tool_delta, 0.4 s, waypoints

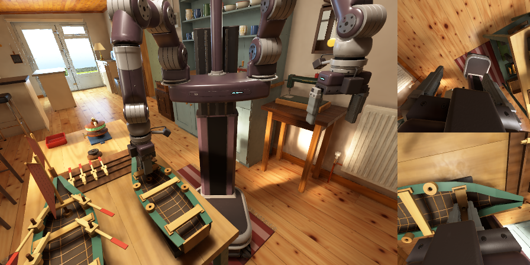R -216 405 523, -7 100 5, -60 -9 79, 21. L 350 210 453, 0 100 0, -100 0 4, 94. Base. Camera 519, -3 46 89, 100 6 0

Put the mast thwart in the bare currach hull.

R500497503507498500494 L500500500500500500500
